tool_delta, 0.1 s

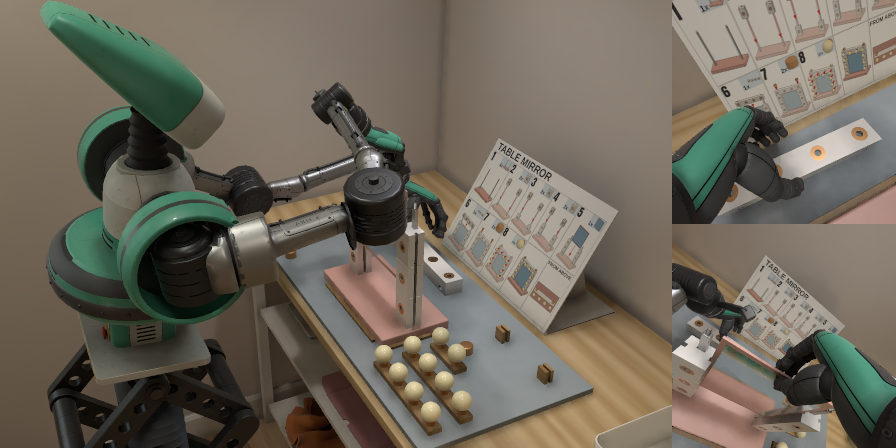R 81 702 1437, 5 100 4, 91 -6 41, 0, tips 15 42 124, 24 53 125, 6 54 125, -10 43 56, -22 42 51. L 193 934 1602, 4 92 -38, -94 -10 -34, 60, tips 15 -10 124, 21 -85 126, 4 -84 125, -12 -85 121, -27 -84 111. Base. Camera 1026, -1 49 87, 100 2 0

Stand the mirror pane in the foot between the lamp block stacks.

R500499504499500501500t507549464i492469480m498475482r500500500l500500500 L500500500500500500501t500501500i500500500m500500500r500500500l499496499 B500500500
